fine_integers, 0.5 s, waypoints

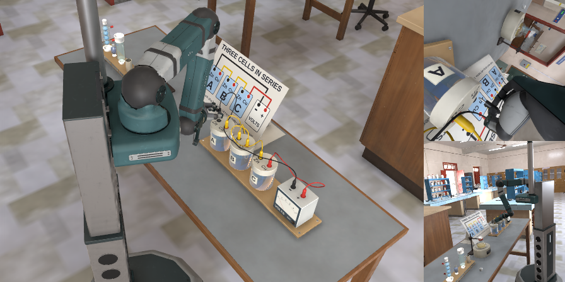R 378 341 171, 94 20 -29, -23 97 -7, 0, tips 19 35 106, 19 56 108, 7 45 63. Base. Camera -8 -966 1293, 19 70 -69, 97 -22 5
37774,34110,17110,-2700,18413,969,33,1906,3476,10630,1862,5551,10786,667,4468,6252,0,0,0

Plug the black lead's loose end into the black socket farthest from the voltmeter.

37708,34181,15775,-2562,18156,1112,0,1980,4038,10391,2000,4967,10411,669,4473,6248,2,1,0
